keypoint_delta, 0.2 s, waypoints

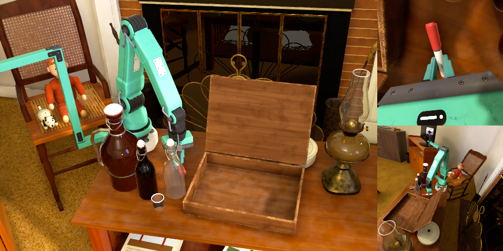R -107 1091 1308, -4 100 4, -94 -3 -33, 16. Camera 1129, -4 58 82, 100 6 0

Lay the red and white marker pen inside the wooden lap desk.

R524454483490499490518500502
